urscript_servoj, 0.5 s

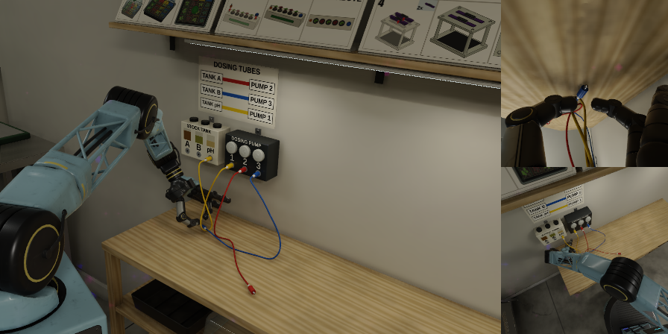R joints -42 74 12 55 -48 75 56, 730 492 852, 27 -55 -79, 95 28 13, 21, tips 0 -24 158, 30 123 159, 0 21 161, -30 125 157. Torso joints 586. Base. Camera -17 -726 1632, 57 73 -37, 80 -60 5
servoj([-0.7338, 1.2923, 0.2036, 0.9647, -0.8458, 1.3088, 0.9825])
rq_move(219)
set_thumb([0.000, -0.024, 0.158])
set_index([0.030, 0.123, 0.159])
set_middle([0.000, 0.021, 0.161])
set_ring([-0.030, 0.125, 0.157])
set_torso([0.586])
set_base([0.000, 0.000, 0.0000])

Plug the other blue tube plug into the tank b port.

servoj([-0.7208, 1.3187, 0.2000, 0.9192, -0.8008, 1.3354, 1.0469])
set_index([0.030, 0.125, 0.156])
set_base([0.000, 0.000, 0.0003])
